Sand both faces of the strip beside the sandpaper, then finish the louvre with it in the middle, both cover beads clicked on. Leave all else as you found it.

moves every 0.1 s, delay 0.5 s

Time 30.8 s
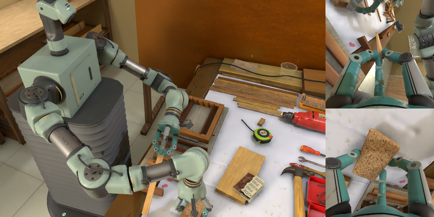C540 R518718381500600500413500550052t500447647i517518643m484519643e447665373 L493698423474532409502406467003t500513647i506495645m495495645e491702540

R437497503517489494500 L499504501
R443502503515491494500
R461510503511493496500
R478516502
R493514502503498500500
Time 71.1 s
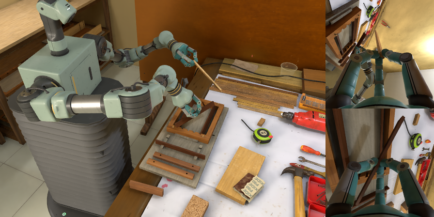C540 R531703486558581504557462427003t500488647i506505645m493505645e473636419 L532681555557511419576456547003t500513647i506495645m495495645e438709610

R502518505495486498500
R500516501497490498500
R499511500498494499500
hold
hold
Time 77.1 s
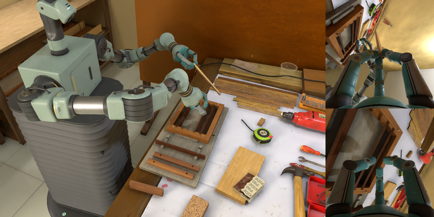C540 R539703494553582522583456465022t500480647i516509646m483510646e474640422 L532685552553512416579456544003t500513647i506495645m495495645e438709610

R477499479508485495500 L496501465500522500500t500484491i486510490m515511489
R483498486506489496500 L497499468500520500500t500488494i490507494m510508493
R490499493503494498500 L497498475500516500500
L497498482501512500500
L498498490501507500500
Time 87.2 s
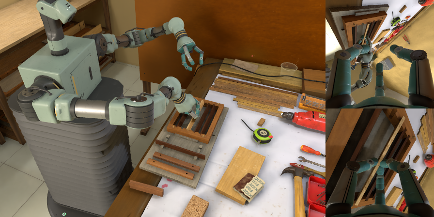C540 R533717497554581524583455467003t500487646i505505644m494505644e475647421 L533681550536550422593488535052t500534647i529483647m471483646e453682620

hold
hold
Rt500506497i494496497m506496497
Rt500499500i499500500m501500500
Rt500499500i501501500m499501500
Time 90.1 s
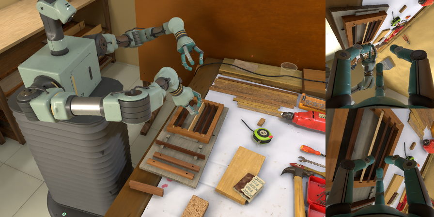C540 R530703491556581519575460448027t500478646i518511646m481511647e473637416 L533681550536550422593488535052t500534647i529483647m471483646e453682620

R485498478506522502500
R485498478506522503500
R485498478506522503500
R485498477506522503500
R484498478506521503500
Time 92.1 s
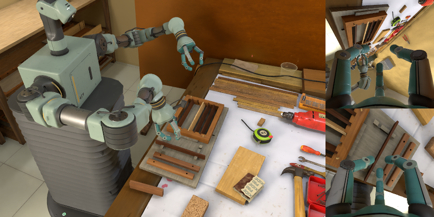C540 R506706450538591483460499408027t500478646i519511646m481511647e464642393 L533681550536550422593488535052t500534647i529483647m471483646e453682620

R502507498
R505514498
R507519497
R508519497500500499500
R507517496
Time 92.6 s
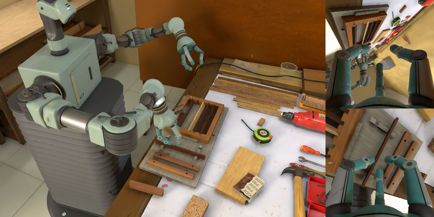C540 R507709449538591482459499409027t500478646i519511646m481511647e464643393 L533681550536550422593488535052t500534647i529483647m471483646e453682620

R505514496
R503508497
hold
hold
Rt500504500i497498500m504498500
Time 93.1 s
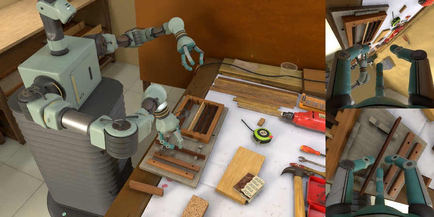C540 R510716448538591482459499409027t500478646i519511646m481511647e465649393 L533681550536550422593488535052t500534647i529483647m471483646e453682620

Ri496498500
R499499500t500504500i496498500m504497500
Rt500504500i496497500m504497500
Rt500504500i496497500m504497500
Rt500504500i496497500m505497500
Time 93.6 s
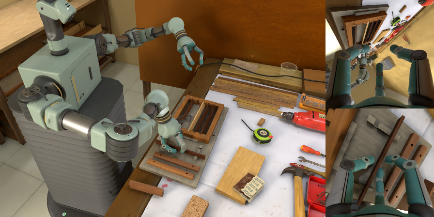C540 R511719447539591482459499409027t500478646i519511646m481511647e465651393 L533681550536550422593488535052t500534647i529483647m471483646e453682620

Rt500504500i495497500m505497500
Rt500501500i495497500m505497499
Rt500499500i500500499m506496499
Ri501500499m506496499
Rm505496499
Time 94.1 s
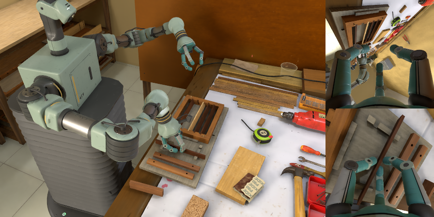C540 R511719447539590482459499409013t500485646i513507647m487507647e465651393 L533681550536550422593488535052t500534647i529483647m471483646e453682620

Rt500506498i493496497m505495496
Rt500511495i487492493m510492491
Rt500514493i483490490m515489488
Rm514489489
hold
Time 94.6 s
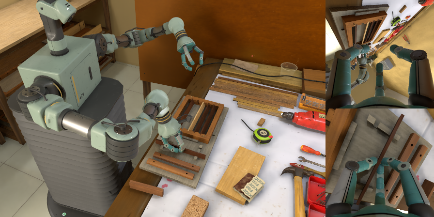C540 R511719447539591482459499409009t500485647i510506646m492506648e465651393 L533681550536550422593488535052t500534647i529483647m471483646e453682620

hold
R499489500
R499479500500499500500
R499466500498495500500
R499462502497490499500
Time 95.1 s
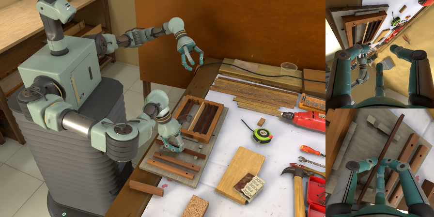C540 R511719447539590482459499409003t500487646i507505645m495505646e465651393 L533681549536550422593488535052t500534647i529483647m471483646e453682620

R500468509495486499500
R502480517494482498500
R504490524493481498500
R504495527493480498500
R504497527493480498500
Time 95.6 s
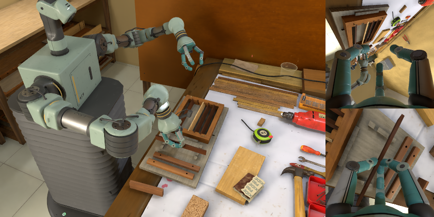C540 R511711447539590482462498407003t500487646i506505645m495505646e464646393 L533681550536550422593488535052t500534647i529483647m471483646e453682620

R504498527493480497500
R505498527493480497500
R505498527493480497500e508500520
R505498527493480498500
R504498528493480498500
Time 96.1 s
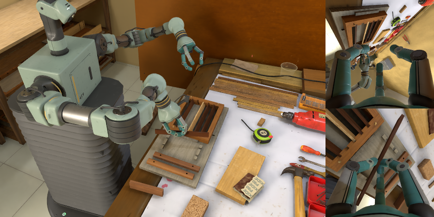C540 R514704458547587486493488401003t500487646i506505645m495505646e467637400 L533681550536550422593488535052t500534647i529483647m471483646e453682620

R504498527493480498500
R504498527493480497500
R505498527493479497500
R505498527493480497500
R505497527493480498500
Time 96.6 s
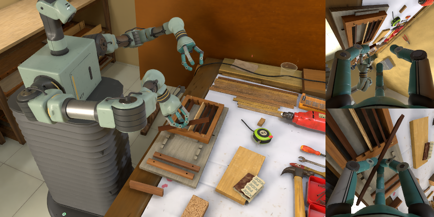C540 R516704469553584491520478405002t500487646i506505645m495505646e470636407 L533681550536550422593488535052t500534647i529483647m471483646e453682620

R504497527493480498500
R505497527494480498500
R505498527494480498500
R505498527493480497500
R505499526493480497500
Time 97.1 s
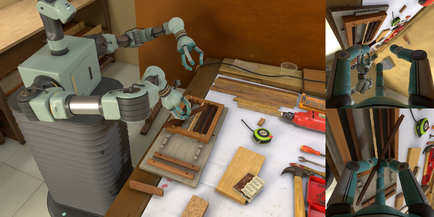C540 R519704482558582500548466419002t500487646i506505645m495505646e472634416 L533681550536550422593488535052t500534647i529483647m471483646e453682620

R503506521493481498500
R502513515494482498500
R500518508496485498500
R500517502497489499500
R499511499
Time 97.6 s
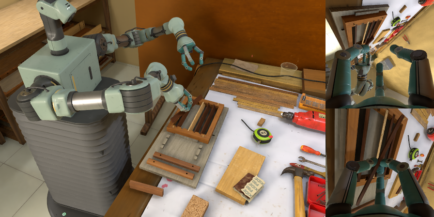C540 R522703495559580509569456442002t500487646i506505645m495505646e474633424 L533681550536550422593488535052t500534647i529483647m471483646e453682620

R499504499
hold
hold
hold
R501499498502500505500
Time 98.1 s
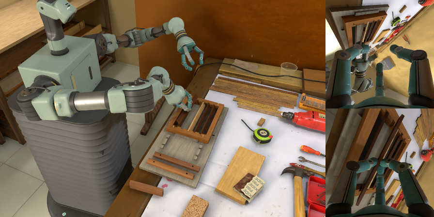C540 R524710501558580516579450464002t500487646i506505645m495505646e475637427 L533681550536550422593488535052t500534647i529483647m471483646e453682620

R503501496504500509500
R503502496504500508500
R502502497
R501502499
R500501499
R499501500499499500500
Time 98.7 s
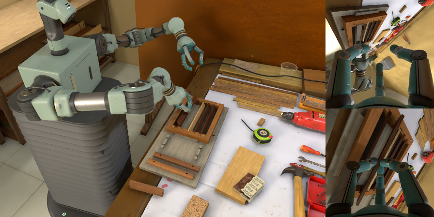C540 R524711501555582517581454464002t500487646i506505645m495505646e475638427 L533681550536550422593488535052t500534647i529483647m471483646e453682620

R499501499
R499501499
R500502498
R501502499
R502502500
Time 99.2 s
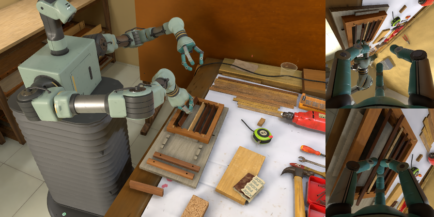C540 R525712500550584520583459463002t500487646i506505645m495505646e475640425 L533681550536550422593488535052t500534647i529483647m471483646e453682620

R502501502500501500500
R501501502
R500501501501500500500
R500501500m514490490
R500500500502499499500
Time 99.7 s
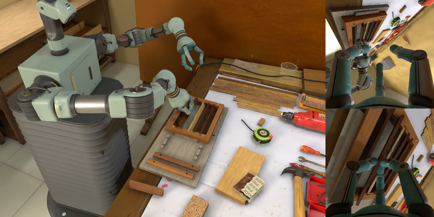C540 R526714500550584520584459464002t500487646i506505645m495505646e475641425 L533681550536550422593488535052t500534647i529483647m471483646e453682620

R499500500502500499500
R499500500502500499500
R499501500502499499500
R499501499502498499500
R500501498503498499500
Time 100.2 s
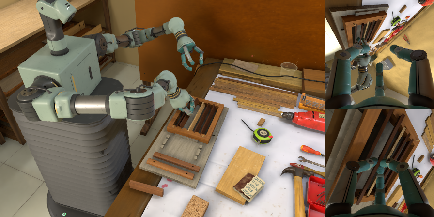C540 R526715500550584520584459463002t500487646i506504645m495505646e475642426 L533681549536550422593488535052t500534647i529483647m471483646e453682620

hold
R499500498501499499500
hold
R499499499
hold
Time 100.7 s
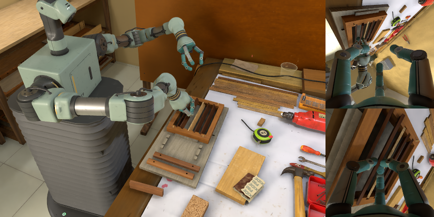C540 R527716500551583523584459463002t500487646i506504645m495505646e475644424 L533681550536550422593488535052t500534647i529483647m471483646e453682620

hold
Rt500506497i493495496m507495495
Rt500501500i499500500m501500500
Rt500499500i501501500m499501500
Rt500497500i502501500m498501500
Rt500496499i503501499m497501499
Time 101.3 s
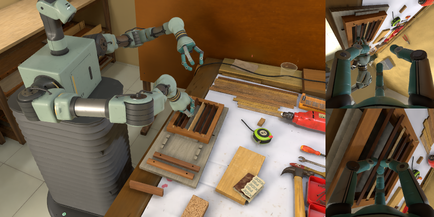C540 R527716500551582525584459463002t500487646i506504645m495505646e475645422 L533681550536550422593488535052t500534647i529483647m471483646e453682620

Rt500496500i503501500
Rt500495501i503501500m498501500
hold
R496496500t500494501
R494490501
R495486501t500494502e500496501
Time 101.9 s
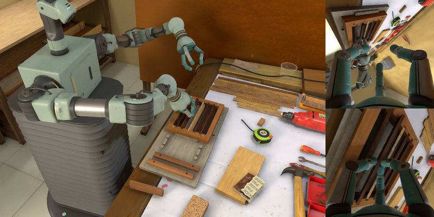C540 R527716500551582525584459463007t500485646i508506645m492507646e475645422 L533681550536550422593488535052t500534647i529483647m471483646e453682620

R499484500
R503487498t500501500i502501500m497501500
R505492496t500504500i503501501m495502501
R506499496t500504500i503501501
R505504497
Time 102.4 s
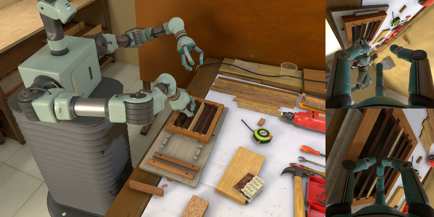C540 R526714500551582525584459463014t500480646i511507645m491507646e475644422 L533681550536550422593488535052t500534647i529483647m471483646e453682620

R504507497m498500500
R503507498
R502505498
Ri501500500
hold
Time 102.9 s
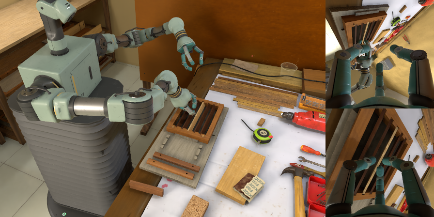C540 R528711499551582525584459463017t500482647i514508646m486509646e474642421 L533681550536550422593488535052t500534647i529483647m471483646e453682620

hold
hold
R500489499
R499478498500501500500
R498462496501503501500
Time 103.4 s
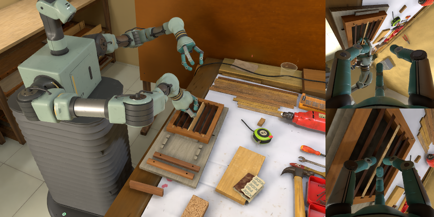C540 R529714499551582525584459463018t500483647i515508646m485509646e475645421 L533681550536550422593488535052t500534647i529483647m471483646e453682620

R495456491501505502500t500496500i504502500m496502500 L497498499
R492465482502511504500t500488499i511506500m489506500 L496498496502498502500
R488483473502516506500 L496499491504496505500
R487496467503520508500t500493500 L495500484507492508500
R487499466503521508500 L494501479509490511500
R487500466503521508500 L492500477511488512500
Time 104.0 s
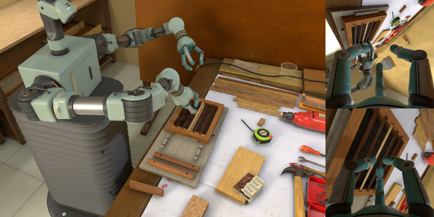C540 R529705498551583524583460461019t500482647i515509646m485509646e474640420 L533681550536550422593488535052t500534647i529483647m471483646e453682620

R486500466503521508500i501501500 L492500477511487513500
R486500466503520508500 L491500476512487513500
R487499466503520508500 L492500476512487513500
R487499466503521508500 L493500475512487513500
R487500466504521508500 L493500475511487513500
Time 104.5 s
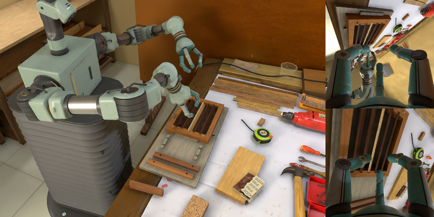C540 R525699485547587514573470439043t500471647i525514646m474515646e471632414 L532682544538561430590494543052t500534647i529483647m471483646e456678620

R487500466504521508500 L492500475512487513500
R486500466503520509500 L492500475512487513500
R486499466503520509500 L493500475512487513500
R487499466503520508500 L493500475512487514500
R487500466503521508500 L493500475512487514500
